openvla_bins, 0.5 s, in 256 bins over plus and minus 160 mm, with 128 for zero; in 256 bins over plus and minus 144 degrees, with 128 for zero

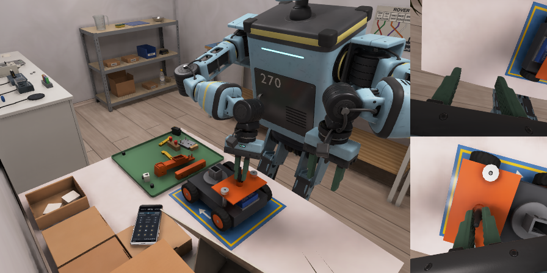R 110 123 900, -8 95 31, -93 -18 32, 13. L 294 107 719, 2 86 51, -66 -37 65, 55. Base. Camera 1517, -2 -86 -51

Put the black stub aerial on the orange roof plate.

128 134 132 128 128 128 1 128 128 128 128 128 128 126 128 128 128
